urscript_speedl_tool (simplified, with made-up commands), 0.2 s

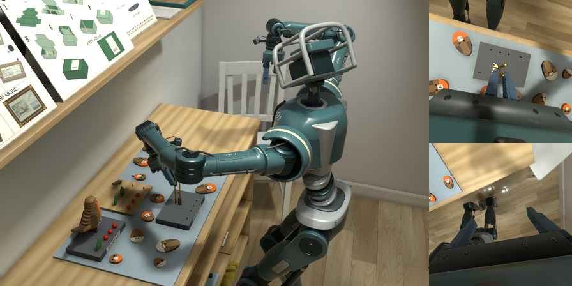R 253 792 1812, 0 100 0, 45 0 89, 110. L -128 995 1341, 42 90 -12, -29 0 -96, 11. Base. Camera 1979, 1 53 85, 100 -2 0

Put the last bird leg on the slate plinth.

right: speedl(in_tool([0.000, 0.000, 0.000, 0.00, 0.00, 0.00]), a=5)
right: rq_move(0)
left: speedl(in_tool([-0.076, 0.000, 0.156, 0.00, 0.01, 0.00]), a=5)
left: rq_move(252)
set_base([0.000, 0.000, 0.00])
